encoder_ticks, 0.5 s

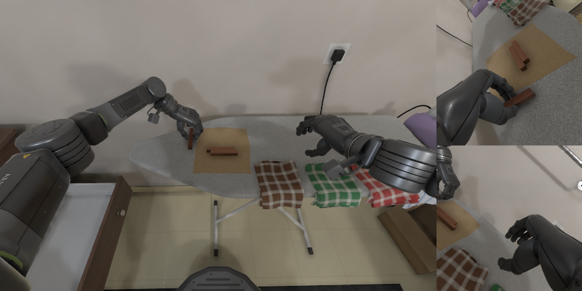R joints 63 81 -73 140 25 -48 67, 421 -236 1052, 41 11 -90, 87 24 43, 42, tips 15 18 125, 21 75 126, 4 75 126, -13 76 122, -27 77 109. L joints 74 19 -82 44 114 -67 -74, 584 103 897, -1 0 -100, -3 100 0, 12, tips 15 -32 124, 24 -58 125, 6 -59 125, -10 -40 59, -21 -40 53. Torso joints 346. Base. Head 0 49. Camera 75 -1 1440, 65 0 -76, 0 -100 0
2764,2967,1221,3639,2329,1501,2814,42,15,18,125,21,75,126,4,75,126,-13,76,122,-27,77,109,2894,2269,1113,2547,3340,1284,1204,12,15,-32,124,24,-58,125,6,-59,125,-10,-40,59,-21,-40,53,346,0,0,2048,2048,2603

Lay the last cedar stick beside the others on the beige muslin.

2764,2968,1221,3639,2329,1501,2814,42,15,18,125,21,75,126,4,75,126,-13,76,122,-27,77,109,2906,2279,1116,2567,3337,1277,1222,0,16,-43,121,23,-53,123,6,-54,123,-11,-42,57,-21,-41,51,346,0,0,2048,2048,2602
